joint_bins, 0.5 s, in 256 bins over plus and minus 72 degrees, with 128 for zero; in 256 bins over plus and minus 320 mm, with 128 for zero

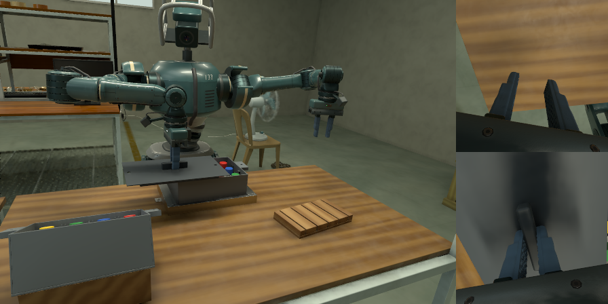R joints 97 40 -95 118 -86 88 -13, 382 -127 152, 0 -1 -100, -100 -1 0, 13. L joints 133 78 -122 107 -79 98 7, 388 413 225, -1 0 -100, -35 -94 0, 33. Torso joints 409. Base. Camera 1243 -317 492, -87 37 -32, 37 93 6

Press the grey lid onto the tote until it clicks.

126 99 129 101 128 128 131 17 128 128 128 128 128 128 128 76 128 128 128 128
